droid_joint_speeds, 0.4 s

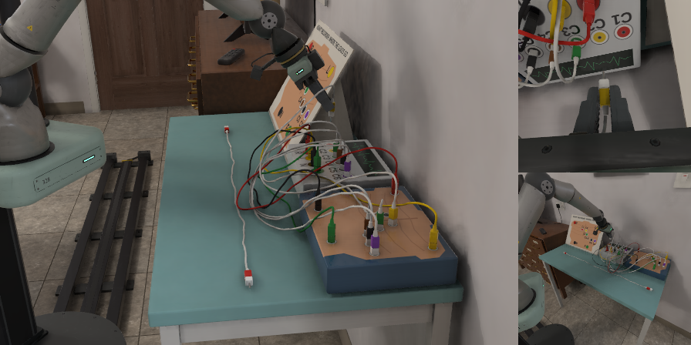R joints -20 36 8 88 -12 22 11, 668 304 169, 51 25 -82, -41 91 2, 11. Torso joints 444. Base. Camera 1130 -918 567, -42 82 -39, 89 45 -3

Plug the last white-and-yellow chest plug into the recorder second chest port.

[-0.06, 0.17, -0.09, 0.10, -0.06, -0.35, 0.01, 1.00, 0.000, 0.000, 0.000, 0.000]
